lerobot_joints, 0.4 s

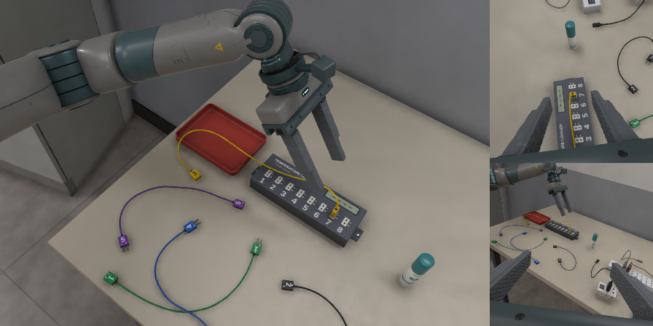R joints 41 30 -10 118 -88 83 -24, 578 -104 298, 21 90 -38, 98 -22 4, 128. L joints 38 59 -17 92 -100 82 -26, 670 477 148, 45 -35 -82, -63 -78 -1, 64. Torso joints 665. Camera 487 80 723, 6 58 -81, 100 -4 5
{"right_j1.pos": 40.6, "right_j2.pos": 30.1, "right_j3.pos": -10.4, "right_j4.pos": 117.5, "right_j5.pos": -88.5, "right_j6.pos": 83.0, "right_j7.pos": -23.7, "right_grip.pos": 100, "left_j1.pos": 38.1, "left_j2.pos": 58.9, "left_j3.pos": -17.2, "left_j4.pos": 92.1, "left_j5.pos": -100.4, "left_j6.pos": 81.8, "left_j7.pos": -25.6, "left_grip.pos": 50, "t1.pos": 664.7}

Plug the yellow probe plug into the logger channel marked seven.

{"right_j1.pos": 40.6, "right_j2.pos": 30.1, "right_j3.pos": -10.4, "right_j4.pos": 117.5, "right_j5.pos": -88.5, "right_j6.pos": 83.0, "right_j7.pos": -23.7, "right_grip.pos": 100, "left_j1.pos": 39.2, "left_j2.pos": 59.9, "left_j3.pos": -16.9, "left_j4.pos": 92.6, "left_j5.pos": -99.3, "left_j6.pos": 83.2, "left_j7.pos": -25.1, "left_grip.pos": 50, "t1.pos": 664.7}
